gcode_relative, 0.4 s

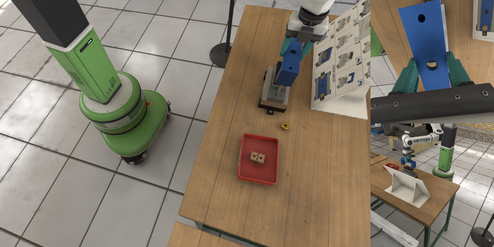R 848 109 1034, -4 -1 -100, 99 13 -4, 50. Base. Camera 811 -501 1561, -28 40 -87, 90 43 -8

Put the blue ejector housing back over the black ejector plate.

G91 G1 X0.6 Y-0.1 Z-11.2 A0.0 B0.0 C0.0 S39.9
